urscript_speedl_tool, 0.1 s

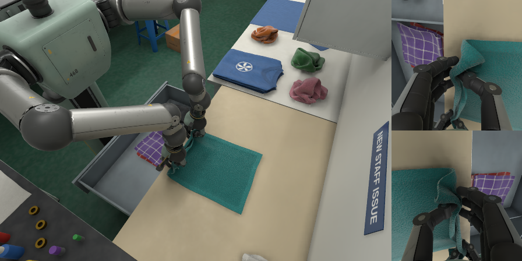R -123 768 400, -13 99 11, -86 -17 48, 5, tips 0 -7 142, 23 9 146, 0 16 147, -23 9 145. L -47 768 539, -17 98 7, 86 18 -49, 4, tips 0 9 142, 23 -5 144, 0 -13 147, -23 -6 145. Base. Camera 1592, -4 81 59, 100 4 0

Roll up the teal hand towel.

speedl(in_tool([0.009, -0.002, 0.034, -0.36, -0.02, 0.01]), a=5) # right
rq_move(255) # right
set_thumb([0.000, 0.000, 0.000]) # right
set_index([0.000, 0.000, 0.000]) # right
set_middle([0.000, 0.000, 0.000]) # right
set_ring([0.000, 0.000, 0.000]) # right
speedl(in_tool([-0.001, 0.001, 0.029, 0.37, 0.00, -0.01]), a=5) # left
rq_move(255) # left
set_thumb([0.000, 0.000, 0.000]) # left
set_index([0.000, 0.000, 0.000]) # left
set_middle([0.000, 0.000, 0.000]) # left
set_ring([0.000, 0.000, 0.000]) # left
set_base([0.000, 0.000, 0.00])
